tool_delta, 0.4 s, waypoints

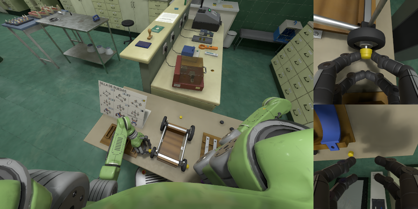R 667 655 212, 34 90 -27, 48 8 88, 32, tips 18 -25 146, 18 24 147, -18 24 147, -18 -24 147. L -69 752 137, 47 78 -40, -33 -26 -91, 15, tips 18 15 146, 18 -15 146, -18 -6 142, -18 5 142. Base. Head -8 56. Camera 791, 0 83 56, 100 0 0

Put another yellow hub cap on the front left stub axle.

R500500500500500500501t500500500i500500500m500500500r500500500 L503498503500500500485t500482491i499529485m500517491r500484491 B500500500 E500500
